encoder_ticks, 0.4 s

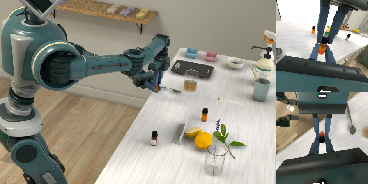R joints 85 0 -86 41 -96 89 -72, 600 -31 95, 0 0 -100, 92 39 0, 20. L joints 51 13 -54 45 138 -56 80, 600 -29 60, 16 -98 -9, -99 -16 0, 21. Torso joints 421. Camera -399 -1580 994, 44 77 -46, 88 -46 8
3018,2051,1064,2513,960,3056,1226,20,2627,2193,1430,2559,3614,1412,2957,21,421

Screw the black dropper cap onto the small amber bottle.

3004,2050,1103,2513,922,3070,1734,0,2627,2194,1430,2559,3614,1413,2960,0,421
